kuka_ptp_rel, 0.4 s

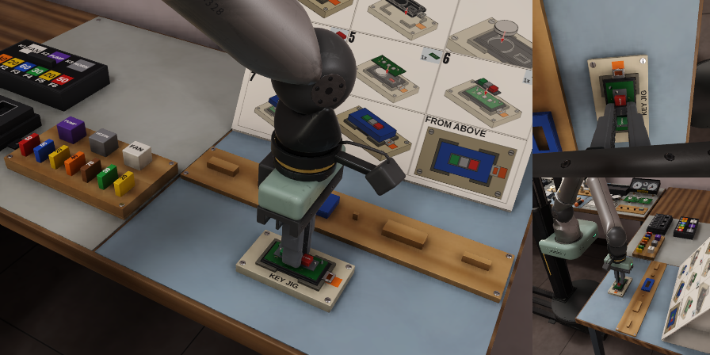R joints 15 33 -20 103 15 46 47, 483 -257 37, 0 0 -100, -100 0 0, 12. Torso joints 394. Camera 36 -449 510, 70 37 -61, 49 -87 3

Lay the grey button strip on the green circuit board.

PTP_REL {A1 -0.10, A2 0.01, A3 -0.13, A4 0.02, A5 0.12, A6 0.00, A7 0.42}
GRIP(27.5)
